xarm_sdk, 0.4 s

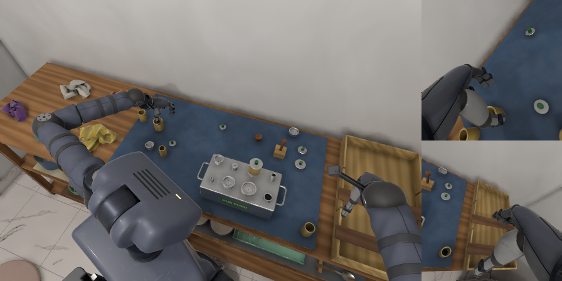R 509 -308 360, 0 0 -100, 100 0 0, 96, tips 15 -12 123, 21 106 124, 4 106 125, -13 107 122, -28 104 102. L 487 484 136, -1 0 -100, -100 0 1, 62, tips 15 -8 125, 24 -85 125, 6 -86 125, -10 -40 66, -22 -39 59. Base. Camera 33 -200 1029, 44 39 -81, 65 -76 -1
right.set_servo_cartesian([508.6, -308.4, 359.8, -180.0, 0.0, 90.0])
right.set_gripper_position(850)
right.move_thumb(14.9, -12.0, 123.1)
right.move_index(21.1, 105.6, 124.2)
right.move_middle(3.9, 106.3, 125.3)
right.move_ring(-12.5, 106.7, 121.6)
right.move_little(-28.1, 104.4, 102.2)
left.set_servo_cartesian([486.9, 484.3, 135.7, 179.6, 0.0, -90.3])
left.set_gripper_position(551)
left.move_thumb(15.3, -8.1, 124.6)
left.move_index(24.2, -85.1, 125.1)
left.move_middle(5.8, -85.5, 125.3)
left.move_ring(-9.7, -39.9, 66.0)
left.move_little(-21.6, -39.1, 59.4)
base.move(0.0, 0.0, 0.0)

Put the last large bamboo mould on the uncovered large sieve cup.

right.set_servo_cartesian([508.8, -308.7, 359.7, -180.0, 0.0, 90.0])
left.set_servo_cartesian([481.8, 547.5, 105.4, 179.8, 0.2, -87.4])
left.set_gripper_position(550)
left.move_thumb(15.4, -8.8, 124.6)
left.move_index(24.2, -85.2, 125.0)
left.move_middle(5.7, -85.7, 125.3)
left.move_ring(-9.8, -40.5, 65.4)
left.move_little(-21.5, -39.1, 59.5)
